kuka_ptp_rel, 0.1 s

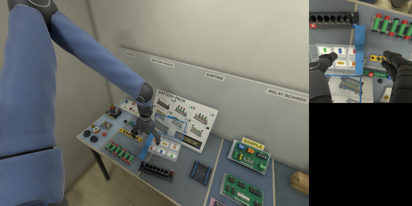R joints 132 22 102 131 44 12 95, 249 -717 122, 0 2 -100, 93 37 1, 125, tips 0 -76 177, 15 72 178, -15 72 178. Torso joints 661. Base. Camera -146 -382 845, 53 -54 -65, -71 -70 1

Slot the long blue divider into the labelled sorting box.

PTP_REL {A1 -0.83, A2 -0.75, A3 0.49, A4 0.23, A5 -0.59, A6 -0.16, A7 0.59}
GRIP(109.0)
SET_thumb({thumb_x 0.0, thumb_y 2.7, thumb_z -0.2})
SET_index({index_x 0.0, index_y -4.0, index_z -0.2})
SET_middle({middle_x 0.0, middle_y -4.0, middle_z -0.2})
